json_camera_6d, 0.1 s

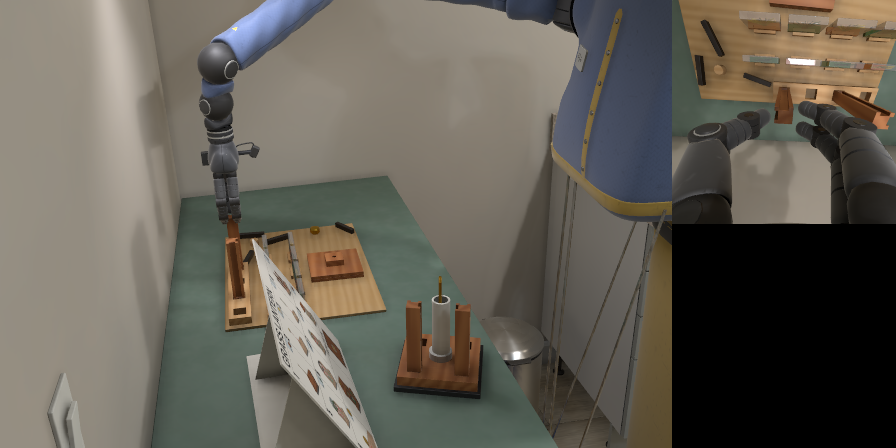R -254 -32 1720, 6 91 42, 14 41 -90, 35, tips 0 -29 176, 15 28 178, -15 28 178. Base. Camera 850, -6 -91 -41
{"arm": {"position": [-0.254, -0.032, 1.720], "rotation": [0.989, -0.110, 0.100, 0.137, 0.407, -0.903], "gripper": 0.035, "thumb": [0.000, -0.029, 0.176], "index": [0.015, 0.028, 0.178], "middle": [-0.015, 0.028, 0.178]}, "base": [0.000, 0.000, 0.000]}

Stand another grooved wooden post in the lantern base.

{"arm": {"position": [-0.253, -0.016, 1.728], "rotation": [0.989, -0.110, 0.100, 0.136, 0.407, -0.903], "gripper": 0.035, "thumb": [0.000, -0.030, 0.176], "index": [0.015, 0.029, 0.178], "middle": [-0.015, 0.028, 0.178]}, "base": [0.000, 0.000, 0.000]}
